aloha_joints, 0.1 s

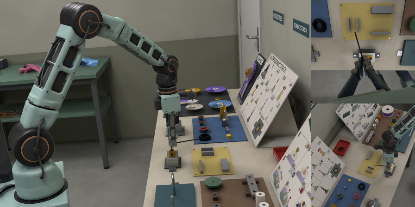R joints -13 28 12 101 -7 52 -148, 483 185 78, 0 0 -100, -7 -100 0, 3. Torso joints 274. Base. Camera 131 -1048 646, 23 92 -31, 96 -27 -10
[-0.221, 0.481, 0.212, 1.771, -0.122, 0.903, -2.588, 0.02, 0.274, 0.000, 0.000, 0.000]

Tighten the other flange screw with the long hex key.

[-0.290, 0.472, 0.119, 1.779, -0.067, 0.893, -2.181, 0.00, 0.273, 0.000, 0.000, 0.000]
